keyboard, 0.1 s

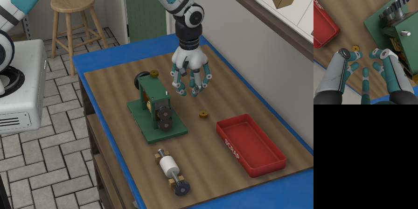R 53 874 1303, 0 100 0, -38 0 93, 38, tips 0 -27 146, 26 -8 147, 16 22 147, -16 21 147, -26 -8 147. Base. Camera 986, -3 58 81, 100 6 0

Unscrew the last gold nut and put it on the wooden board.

> a5 r6 w2 e11
